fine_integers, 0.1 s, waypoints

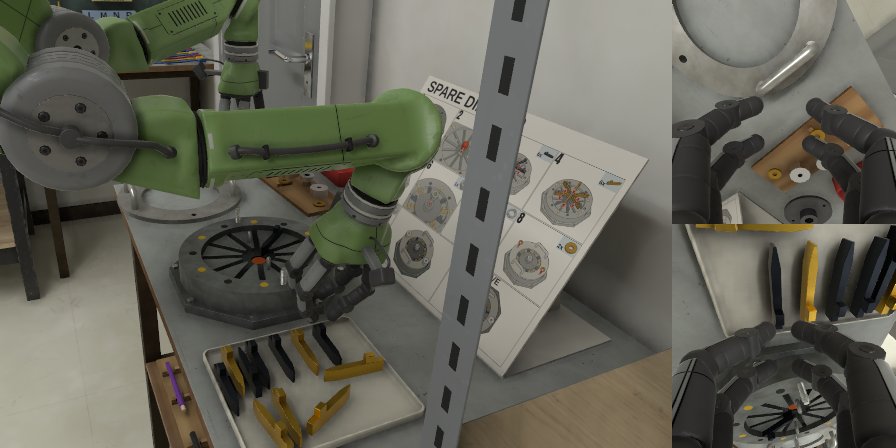R 451 -100 56, -23 24 -94, -97 -15 20, 12, tips 19 -14 146, 18 14 147, -18 14 147, -18 -14 147. L 437 371 110, 0 0 -100, 52 85 0, 34, tips 18 25 147, 18 -25 147, -18 -25 147, -18 25 147. Base. Camera 257 -685 472, 30 84 -44, 95 -31 6
45085,-10007,5594,-22978,20294,5295,1164,1850,-1377,14628,1842,1387,14670,-1842,1382,14658,-1842,-1381,14658,43713,37098,10954,-8465,-30235,15,3392,1813,2512,14678,1842,-2480,14674,-1842,-2499,14668,-1843,2471,14665,0,0,0

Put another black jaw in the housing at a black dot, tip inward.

45175,-10090,4087,-22823,20398,5230,1178,1851,-1272,14549,1842,1357,14646,-1842,1373,14630,-1842,-1373,14630,43711,37109,10972,-8362,-30253,3,3370,1813,2523,14683,1842,-2493,14705,-1842,-2502,14658,-1842,2462,14642,44,4,1
